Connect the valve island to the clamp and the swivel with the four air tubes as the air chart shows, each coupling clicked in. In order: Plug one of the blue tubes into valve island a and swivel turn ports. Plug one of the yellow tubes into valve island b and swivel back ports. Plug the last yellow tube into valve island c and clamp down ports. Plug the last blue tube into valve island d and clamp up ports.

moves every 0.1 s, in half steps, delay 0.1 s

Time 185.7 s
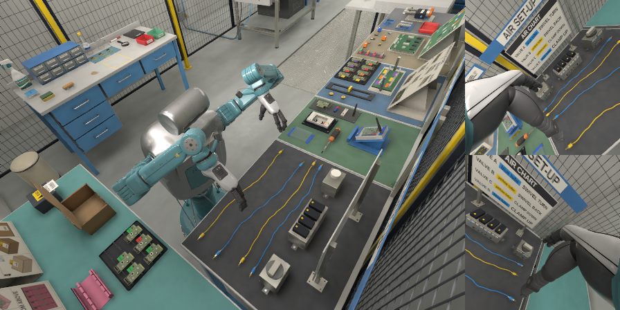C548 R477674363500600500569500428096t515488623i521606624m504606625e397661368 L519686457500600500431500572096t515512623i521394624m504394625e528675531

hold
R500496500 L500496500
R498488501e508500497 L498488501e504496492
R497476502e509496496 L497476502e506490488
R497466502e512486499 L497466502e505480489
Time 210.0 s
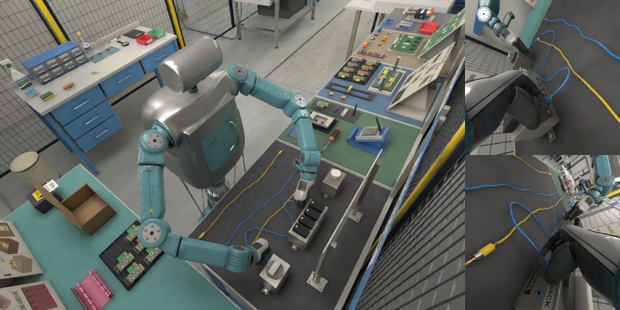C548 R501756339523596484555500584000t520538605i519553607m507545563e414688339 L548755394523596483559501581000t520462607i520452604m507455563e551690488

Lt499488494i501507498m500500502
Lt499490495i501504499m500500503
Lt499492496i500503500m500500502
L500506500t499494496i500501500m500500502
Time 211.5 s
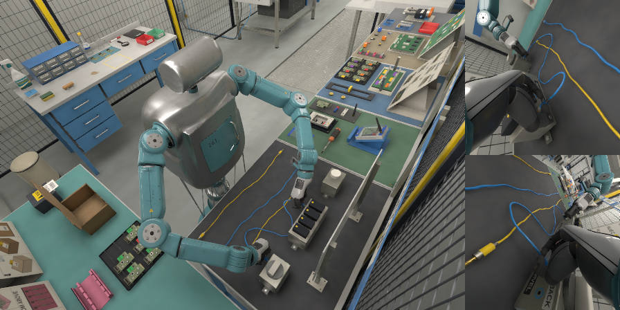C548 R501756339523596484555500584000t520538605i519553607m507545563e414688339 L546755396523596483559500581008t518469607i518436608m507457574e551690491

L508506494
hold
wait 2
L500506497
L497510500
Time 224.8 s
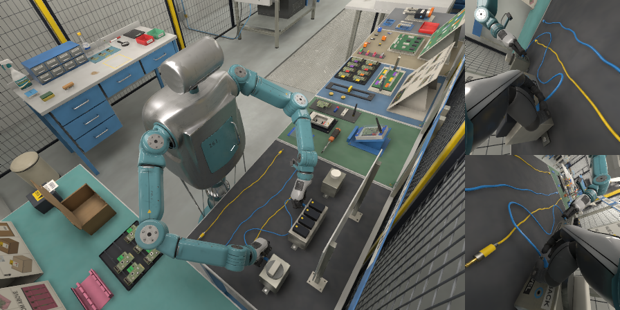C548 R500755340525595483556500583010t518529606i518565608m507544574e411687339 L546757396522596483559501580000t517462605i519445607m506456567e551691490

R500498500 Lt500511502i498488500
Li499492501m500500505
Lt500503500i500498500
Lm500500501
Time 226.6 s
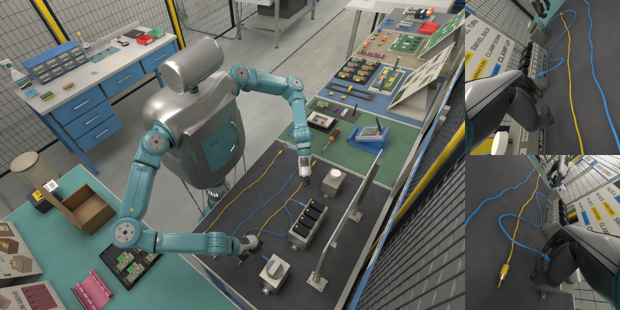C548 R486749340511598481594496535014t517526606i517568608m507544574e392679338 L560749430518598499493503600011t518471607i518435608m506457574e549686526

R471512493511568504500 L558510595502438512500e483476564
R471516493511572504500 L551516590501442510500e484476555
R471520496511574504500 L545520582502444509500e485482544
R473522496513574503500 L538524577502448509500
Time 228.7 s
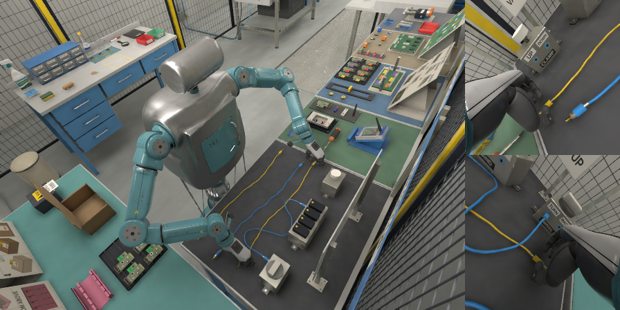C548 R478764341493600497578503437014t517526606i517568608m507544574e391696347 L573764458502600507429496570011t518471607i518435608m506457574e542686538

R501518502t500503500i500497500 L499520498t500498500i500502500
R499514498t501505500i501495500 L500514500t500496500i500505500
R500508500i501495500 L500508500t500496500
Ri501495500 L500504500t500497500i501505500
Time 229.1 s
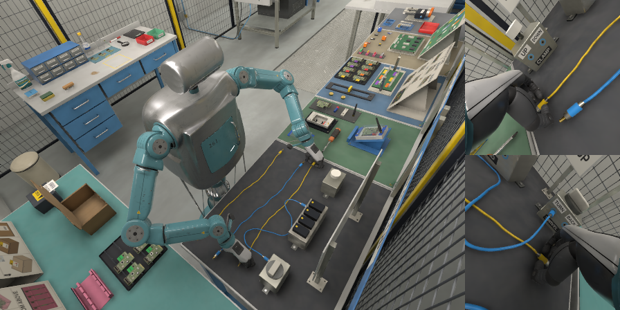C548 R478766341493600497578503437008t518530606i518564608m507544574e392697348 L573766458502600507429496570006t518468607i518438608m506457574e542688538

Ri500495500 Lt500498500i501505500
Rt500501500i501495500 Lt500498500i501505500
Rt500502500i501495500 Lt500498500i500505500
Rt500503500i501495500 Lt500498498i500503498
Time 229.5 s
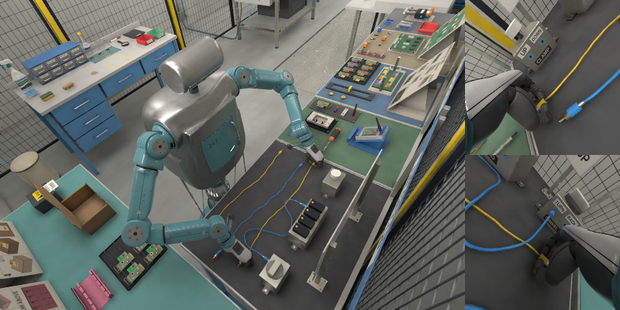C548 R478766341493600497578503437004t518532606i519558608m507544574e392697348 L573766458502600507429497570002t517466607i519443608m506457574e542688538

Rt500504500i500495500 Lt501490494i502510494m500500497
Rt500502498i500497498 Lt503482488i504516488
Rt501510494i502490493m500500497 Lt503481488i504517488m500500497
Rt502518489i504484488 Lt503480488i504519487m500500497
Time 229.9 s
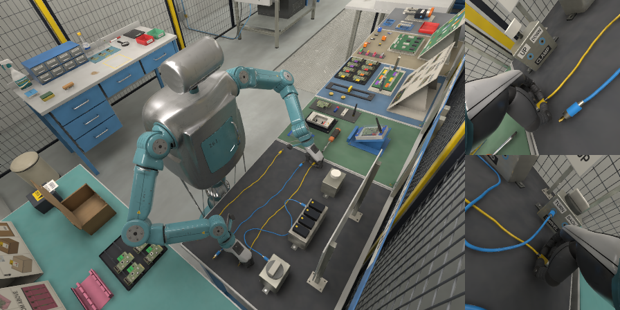C548 R478766341493600497578503437000t518535605i519556607m507544573e392697348 L573766458502600507429496570000t518464605i519444607m506457571e542688538

Rt503520488i504482487m500500497 Lt502481489m500500497
Rt503520489i504481487m500500497 Lm500500497
Rm500500497 Lm500500497
R500494500m500500497 L500494500
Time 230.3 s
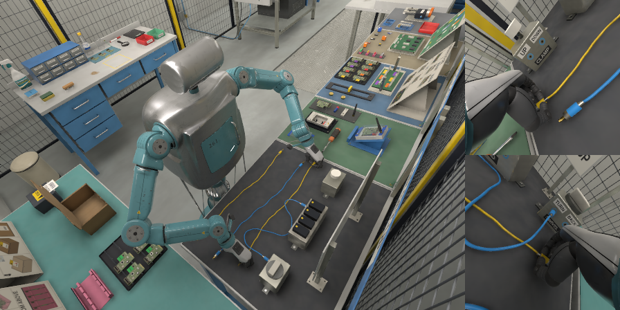C548 R478766341493600497578503437000t518536605i519556608m507544569e392697348 L573766458502600507429496570000t518464605i519444608m507457567e542688538

R500488500m500500497 L499486498502502499500t503481489m500500497
R502476499500496500500 L496474493502504499500
R503470497502490499500m500500497 L490464485503510500500
R503470495502476496500 L479456465505522503500m500499498
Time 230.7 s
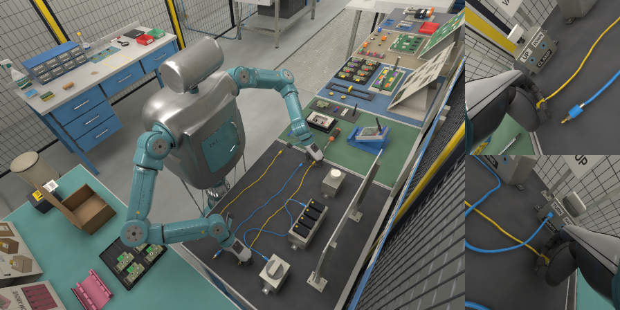C548 R478762341493600497580503440000t518536605i519556608m507544566e391695346 L572761456503600508431496572000t518464605i519444608m507457565e543686538

R506476495505462493500m500500497 L467454444509536505500
R509484492506448492500 L452456420515550506500
R509492490508438491500 L442462408515558506500
R511494488507438489500i504480486m500501499 L442474408515558506500e529510413
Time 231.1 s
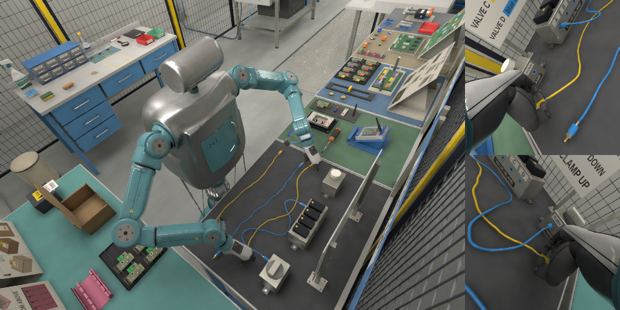C548 R480758340500600500597500477000t518536605i519556608m507544563e388687342 L562752439504598517463485592000t518464605i519444608m507456563e548687527

R509494490507442489500 L447486414515554506500
R509496490507446489500 L451492419514550504500
R508496488505448491500 L450498424512548505500
R511496491505450491500 L451500426512546505500
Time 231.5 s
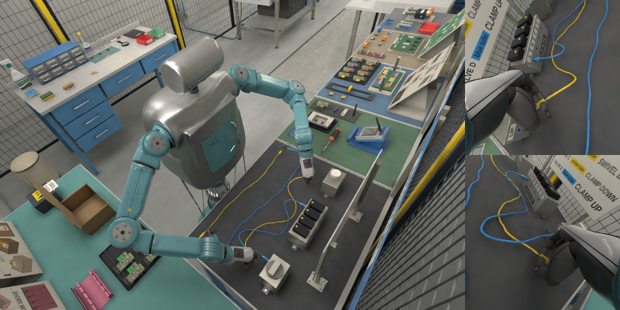C548 R482758338506600505599494515000t518536605i519555608m507545563e391681339 L552751423508596525499475597000t518464605i519444608m507456563e552689508

R511496494505444491500 L448502419512548505500
R512494493507436489500 L442504408514556507500
R514494491508432488500 L439504402515560506500
R515494490508434488500 L439504402515558506500
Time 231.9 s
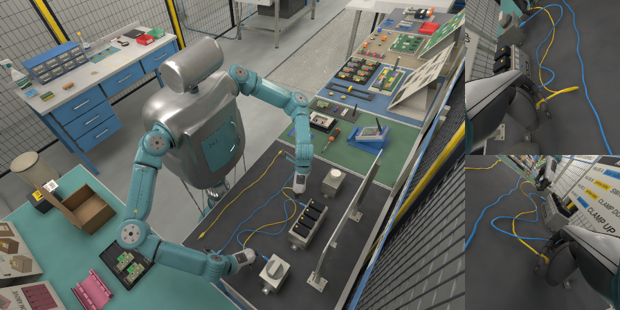C548 R485757336509599512585486550000t518536605i519555608m507545563e400686339 L542751406514594530533467589000t518464605i519444608m507456563e550690483

R517496489507444489500 L451510416512548505500
R518498487505458493500 L469516435508536504500
R518500487502474496500 L491520455504522502500
R517502486500488500500 L505522472502510499500i505519485m500499499
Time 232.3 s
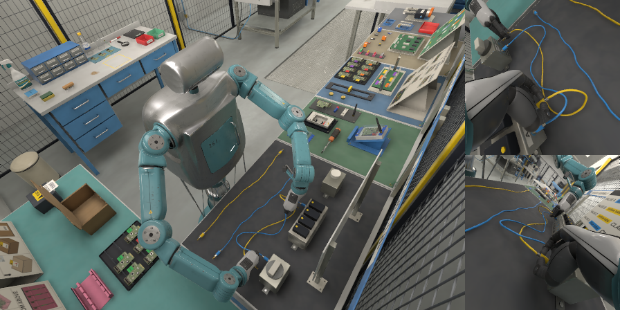C548 R488756334510598520564479574000t518536605i519555608m507545563e416690340 L535754392519593532556462573000t518464605i519444608m507456563e541689462

R514504488498496501500 L511518485
R509504492 L509512492
L505506496
R502500499i504480485
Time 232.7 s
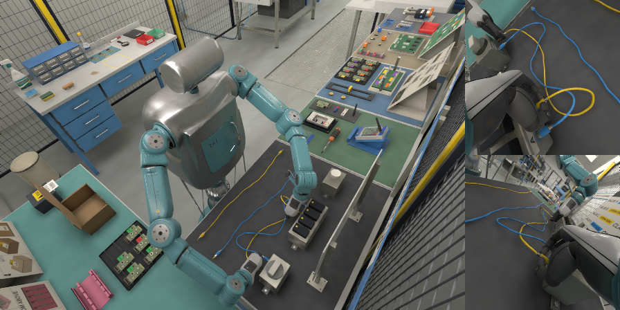C548 R490757333509598519563479575000t518536605i519555608m507545563e421690341 L537757390520592532557462573000t518464605i519444608m507455562e539689459

hold
hold
L503500497500502500500
R500500497499502498500 L505500496
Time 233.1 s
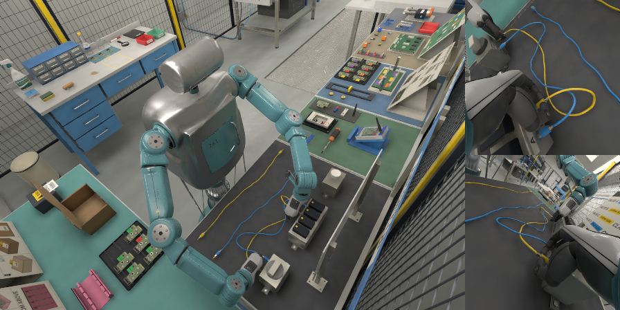C548 R491757332509598519563479575000t518536605i519555608m507545563e421690341 L537757390521592532557462573000t518464605i519444608m507455562e538689459

R503498495 L506500495500502500500t503482490
R505498493499502498500 L506500495499504498500
R506498495 L506500495
R506500495 L506500495
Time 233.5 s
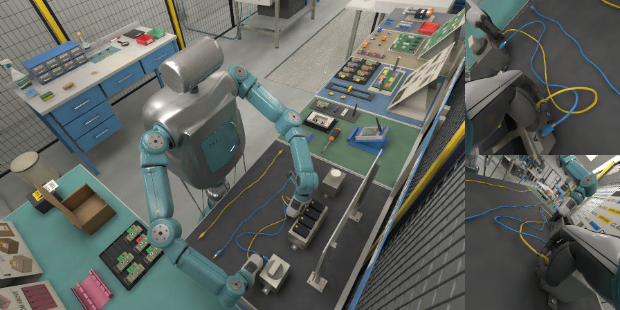C548 R492756331511598518564479574000t518536605i519555608m507545563e421690341 L539757389522592531559462572000t518464605i519444608m507455562e538688458

R506500495 L506500495
R505500496 L505500496
L505498496
R503500497
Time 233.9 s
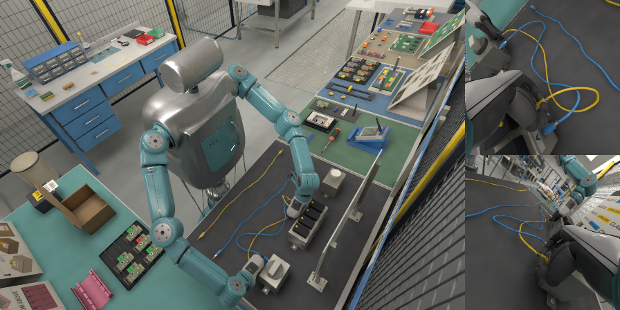C548 R492756331510598518564479574000t518536605i519555608m507545563e422690341 L539757388522592531559462571000t518464605i519444608m507455562e537688457

hold
Rt502518489i504480484
hold
R505500496 L505500496
R508500494 L508500494
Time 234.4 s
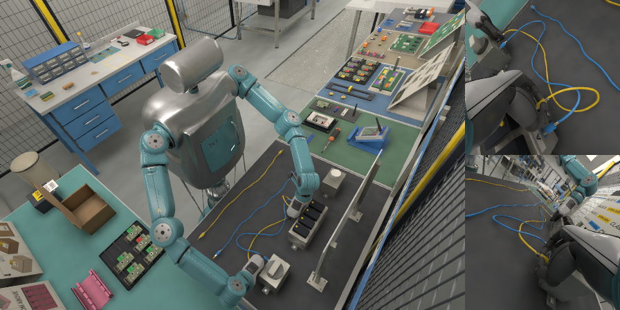C548 R492756331510598518564479574000t518536605i519555608m507545563e423690341 L539757388522592531559462571000t518464605i519444608m507455562e537688457

R511498491 L511500491
R512498490 L514500491
R511500491t501510496i502489493 L512500493t501491496i503511493
R506500495t499500500i500499500 L507498496t499500500i500501500
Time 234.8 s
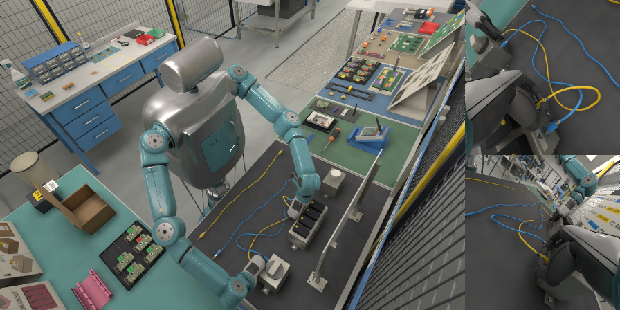C548 R493756330510598518564479574000t518536606i519555608m507545563e425690342 L540757387522592531559462571000t519464605i519444608m507455562e536688455

R505498496t500499500i501501500 L504498499t500501500i500499500
R500500497t500498500i501501500 L503500500t500501500i500498500
R495502504t500498499i500502499 L497502505t500502500i500498499
R485504513t500497500i500502499e476498494 L487504513t500503501i500498500
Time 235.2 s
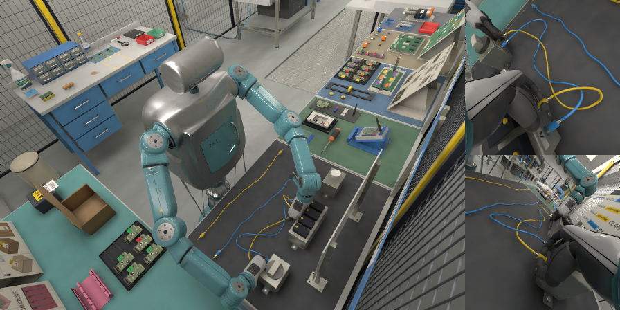C548 R493756330511598518564479574003t518533606i519557608m507545563e424690342 L540757387522592531558462572003t519466606i518442608m507455562e537688456

R483504514t500508497i501492495m499499510 L484504516t500492497i501508496m500502511
R489502509t501517493i502484491m500499507 Lt501483492i503515492m500502508
Rt502522488i503480487m500500503 L497500503t502478487i504519487m500500503
Ri503483488m500500497 Lt501485492i503513492m500500497
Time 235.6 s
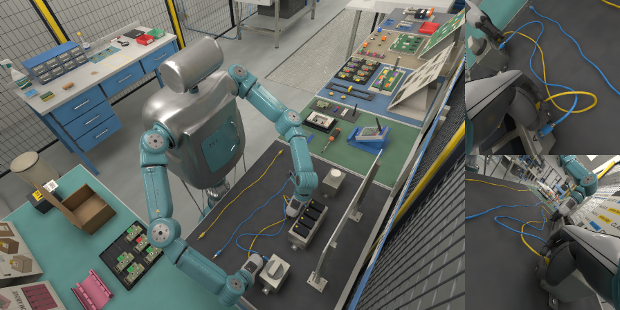C548 R491757332510598518564480574000t518538605i520554607m507544570e420690341 L538757389522592531559462572000t519461604i519446606m507457570e538689459

R498500501t502517490i502484489 Lt501490495i502510494
Rt501513493i502487492m500500497 Lt500494498i501507497m500500497
Rt501510495i502489494m500500497 Lt500493497i501508496m500500497
Rt501508496i501490495m500500497 Lm500500497
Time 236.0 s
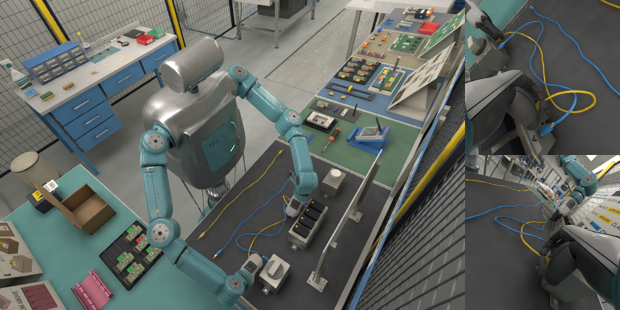C548 R491757332510598518564479574000t518539605i519554608m506544566e420690341 L538757389522592531559462572000t518461605i519445607m507456566e538689459

Rm500500497
R500500500t501509495i501490494m500501498 Lt501492496i502509495m500499498
R500498500t501512493i498490493 L502498499
R502496499t501514492i498488492 L503498497
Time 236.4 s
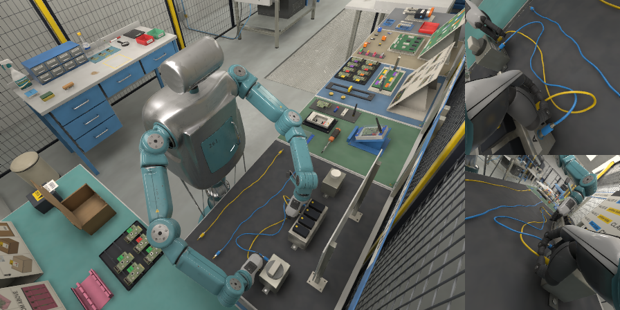C548 R491757332510598518564479574000t518538606i522553608m506544563e420690341 L538757389522592531559462572000t518461605i519446607m507456563e538689459

R508494494t502516490i502485489 L506498495
R512496490t503518489i504483487 L509498492
R517496486t503520487i504481485 L514498488t500489494i501511493
R518494485t503521486i505480484 L517500489t500487493i502513492
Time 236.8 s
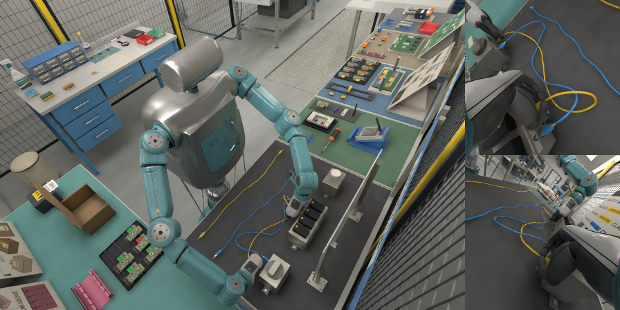C548 R491757332510598519564480574000t518538606i519553608m506545562e422690341 L538757389522592531559462571000t520461605i520446608m507455563e537688457

R522494482 L520500486t500485491i502515490
R525494480 L524498485t501483489i503517488
R528492477 L527498483t501481487i504519486
R529492476 L528498484t501480487
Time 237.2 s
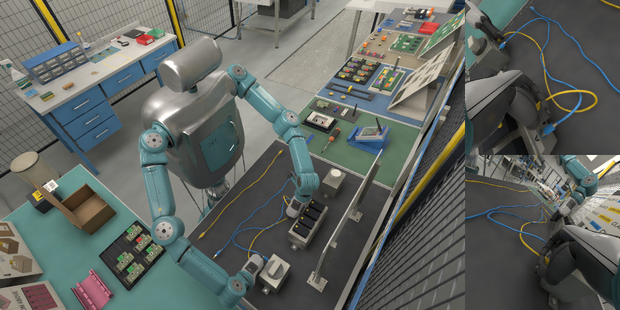C548 R492757331509598519563480575000t520539606i519553608m506545562e426689342 L539757388522592531559462571000t520461605i519446608m507455563e536688455

R525494480 L525500487i504519486
hold
hold
R516496484 L518500490
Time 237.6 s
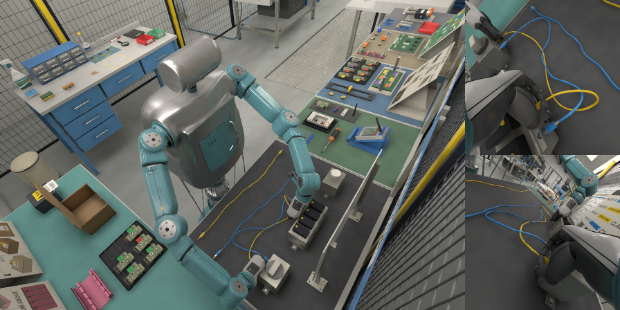C548 R492756331509598519563480575000t520539606i519553609m506545562e427689342 L539757388522592531559462571000t520461606i519446608m507455563e536688455

R508498491 L509500495
R500498497 L501500502
R495498504 L494502505e513498513
R495498504 L494502505
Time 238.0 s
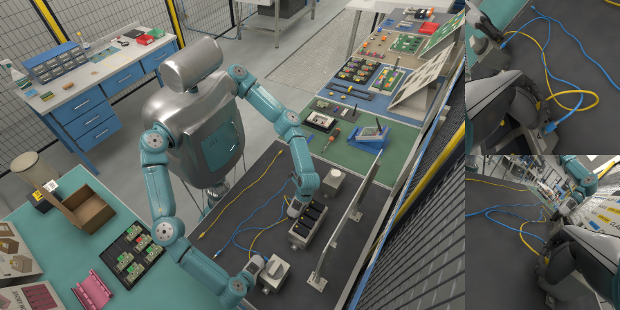C548 R492756331510598518564480574000t519539606i519553609m506545562e422689341 L539757388522592531559462571000t519460606i519446608m507455563e538688458

Lt502482488m500499500
Rt502518489i504482487 Lt501485491i503516490
Rt502517489i504483487 Lt502483489i504518488
Rt502519488i504481486 Lt502481487i504519486
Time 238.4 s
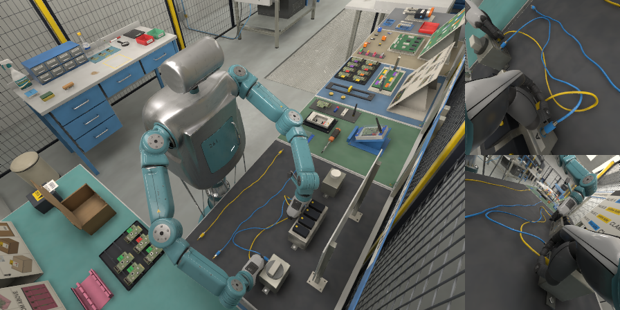C548 R492756331510598518564479574000t518539606i519553609m506545562e421690341 L539757388522592531558462572000t518461606i519446608m507455562e538688458

R498500501t502517489i504484487m500500501 Lt503483489i504517488m500501501
Rt501507497i502494494m500499505 L497500503t501493496i502506494m500501505
Rt500495499i499507498m500498508 Lt500506499i499494498m500502510
R498500501t499490501i498512499m500500506 Lt499511502i498489500
Rt500488502i498512500m500500506 Lt499512502i498488500m499500506
Rt500493501i499507501m500500505 Lt500508501i499493501
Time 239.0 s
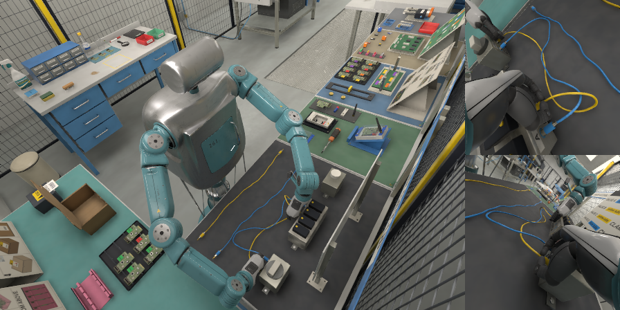C548 R492756331510598518564479574005t518533606i518562607m506544570e421690341 L538756389522592531559462572005t517468606i518439607m507457572e538688458

Rt500498500 L502502499t500502499i500498500m500500502
Ri500499500 Li500501500
Lt500499500m500500501
R502500499
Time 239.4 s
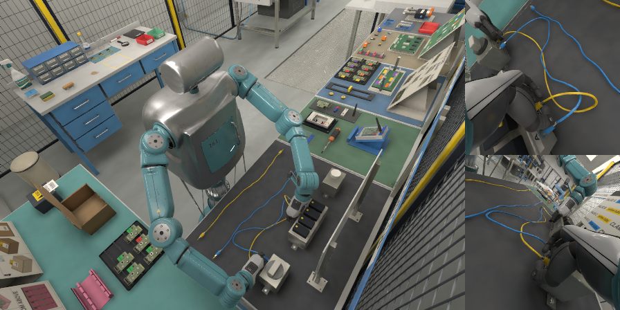C548 R492756331510598518564479574011t517528607i518565608m506543574e421690341 L539757389522592531559462572011t517472606i518435607m506457574e538688458

R500496497 L499496498
R497490500 L496490498
R488482505500502500500 L491482505500498500500
R479474509500504500500 L486474514498494501500
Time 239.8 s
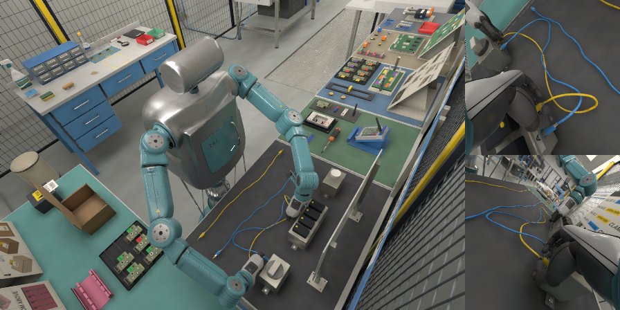C548 R491754331511598518564480574011t517528607i518565608m506543574e419689340 L538755389522592531558462572011t517471606i518435607m506457574e539687459

R467470514498510501500t499498500i499503500 L488472533497486500500t500502500i500498500
R458474522498520504500e410474489 L496476561493474498500
R449484529498530504500t500498500e398468494 L506484589490462498500
R441492536497536505500 L514492611487454497500t500501500
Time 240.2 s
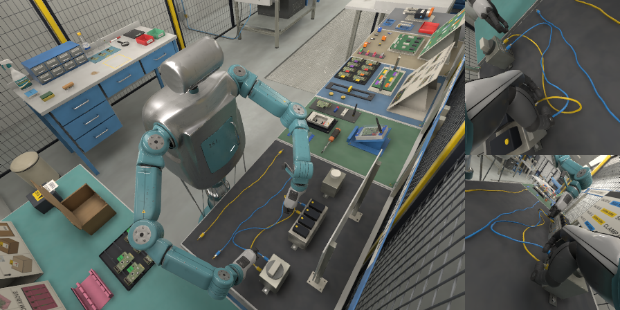C548 R483749335510598515574482565014t517527607i517568608m506543574e401684338 L536750400518594530544465583013t517473606i518433608m506457574e548688475

R440500540498540507500 L519496622487450497500
R438500541498542507500 L520498627487448497500
R440500540497542505500 L521500628489446496500
R438502541495542507500 L520500627489446496500
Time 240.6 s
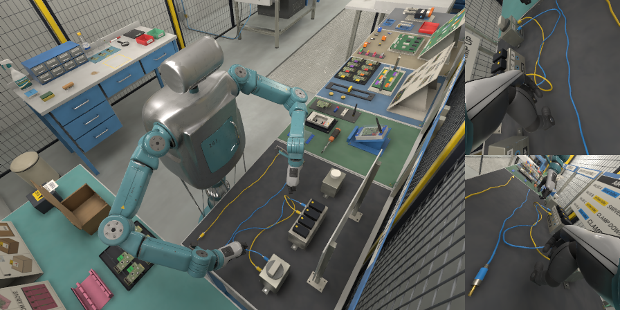C548 R469749343509599509591488540014t517526607i517568608m506543574e382674340 L540750426510596526509473596014t517473606i518433608m506457574e552689507

R443504537495538507500 L515500615489452496500
R450504534497534505500 L507502593490460498500
R456504529499530506500 L504504577493466498500
R459506529499530506500 L502506571493470498500
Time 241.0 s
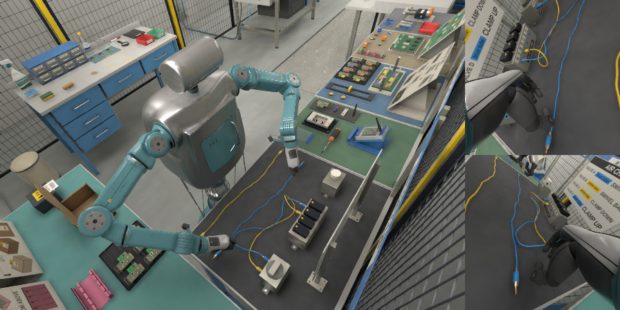C548 R458750349506600504598493516014t517526607i517568608m506543574e372665342 L542750447505598521479480596014t517473606i518433608m506457574e548685530

R461506528498528504500 L498506564493474498500
R462506529498528504500 L495508559494476499500
R462508526497528505500 L492510556496476498500
R464508525497528505500 L492510556496476498500
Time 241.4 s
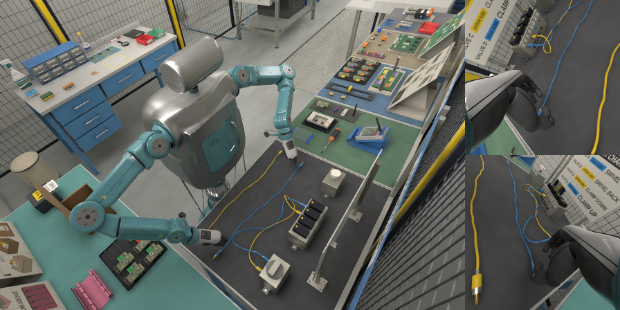C548 R449752356502600501600498494014t517526607i517568608m506543574e367661345 L540752461503599517459486590014t517473606i518433608m506457574e543679543

R453512531497534505500 L489510569493470498500
R436516542494546508500 L486514592489460496500
R430518548494552508500 L484520602489456496500
R441520541495550507500 L485522588490460498500
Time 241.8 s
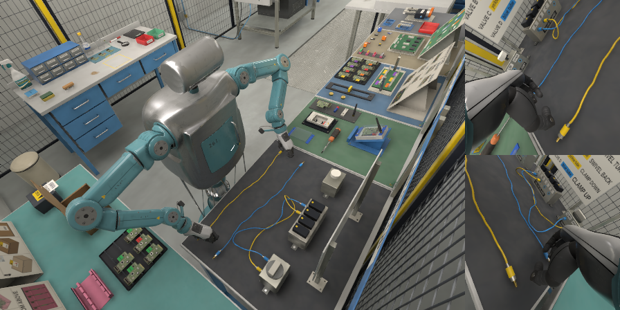C548 R435755364497600497593502463014t517526607i517568608m506543574e365659346 L537755479501599511436493576014t517473606i518433608m506457574e537669553

R457522530497540505500 L490522560493468498500
R477518516497526505500 L494518534496478498500
R489512506498514504500 L497514515497488497500
L499506506499496498500
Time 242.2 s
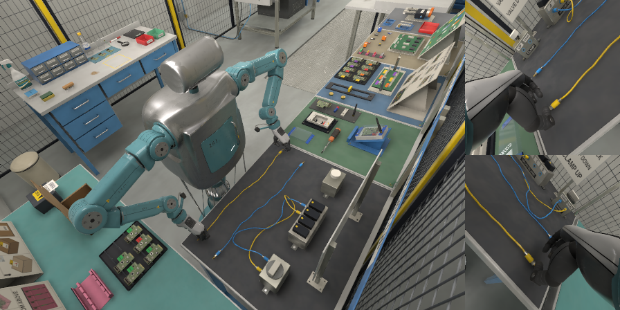C548 R431758367494600496585503447014t517526607i517568608m506543574e366665347 L536758486502600507426496567014t517473606i518433608m506457574e535667556

R498502501
L502500499
hold
hold
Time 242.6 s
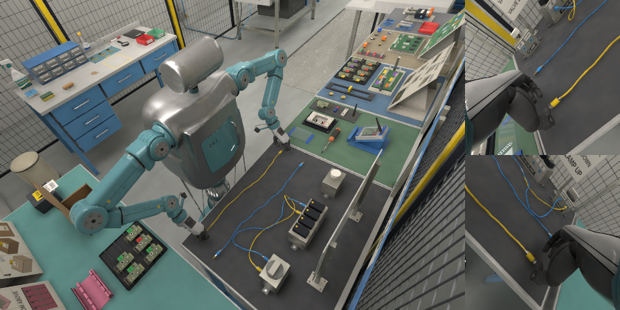C548 R431758367493600496585504447014t517526607i517568608m506543574e366665347 L536758486502600507426496567014t517473606i518433608m506457574e535667556

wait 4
R504502502 L497504497
R507506505 L493508495
R510514509 L491514492
R510518512 L491518489
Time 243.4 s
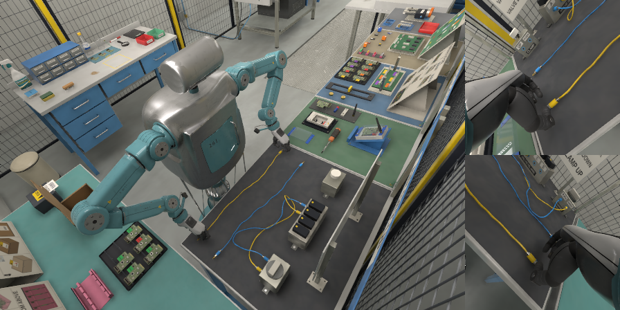C548 R432760368493600496585504447014t517526607i517568608m506543574e366668347 L535760485502600507426496567014t517473606i518433608m506457574e535669555

R509522511 L491522489
R506524508 L492524494
R503522503497500500500 L496522498
R501518502t500503500i500497500 L500518500t500497500i500503500
